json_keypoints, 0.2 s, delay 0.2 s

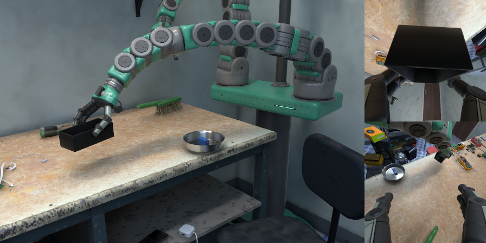R 526 -225 316, 61 39 -69, 70 -67 24, 126, tips 0 -75 146, 12 74 147, -12 74 147. L 956 -77 142, 73 7 -68, -11 99 -1, 69, tips 0 45 145, 12 -41 147, -12 -41 147. Camera 1460 868 491, -66 -68 -31, -71 70 -3
{"right": {"points": [453.3, -272.3, 399.0, 475.4, -176.1, 299.1, 577.6, -274.5, 333.6], "thumb": [0.0, -74.9, 145.6], "index": [11.5, 73.6, 146.7], "middle": [-11.5, 73.6, 146.7]}, "left": {"points": [868.3, -85.6, 223.8, 950.7, -32.4, 141.5, 960.4, -121.3, 142.3], "thumb": [0.0, 45.1, 145.3], "index": [11.5, -41.4, 146.6], "middle": [-11.5, -41.4, 146.6]}}

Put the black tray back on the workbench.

{"right": {"points": [453.5, -272.4, 399.1, 475.4, -176.1, 299.1, 577.8, -274.5, 333.6]}, "left": {"points": [920.9, -76.0, 163.0, 1013.3, -50.0, 81.8, 1004.5, -124.2, 82.5], "thumb": [0.0, 26.9, 143.1], "index": [11.5, -25.5, 144.6], "middle": [-11.5, -25.5, 144.6]}}
